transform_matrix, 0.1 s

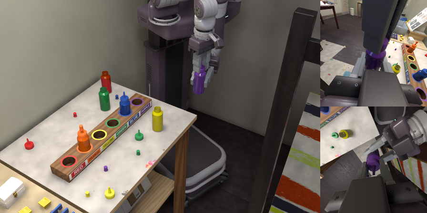R 347 -247 279, 0 -1 -100, -6 100 -1, 32. L 347 -249 214, 51 -82 -27, -85 -53 0, 41. Base. Camera 1171 -1065 997, -62 48 -62, 61 79 0
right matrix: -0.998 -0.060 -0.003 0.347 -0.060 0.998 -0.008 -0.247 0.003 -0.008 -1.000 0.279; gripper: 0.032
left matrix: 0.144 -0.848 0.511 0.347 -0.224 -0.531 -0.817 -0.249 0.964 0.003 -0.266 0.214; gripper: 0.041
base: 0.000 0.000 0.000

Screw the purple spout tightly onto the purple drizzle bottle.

right matrix: -0.998 -0.062 -0.005 0.347 -0.062 0.998 -0.008 -0.247 0.005 -0.008 -1.000 0.279; gripper: 0.022
left matrix: 0.140 -0.847 0.513 0.347 -0.223 -0.531 -0.817 -0.249 0.965 0.000 -0.263 0.215; gripper: 0.033
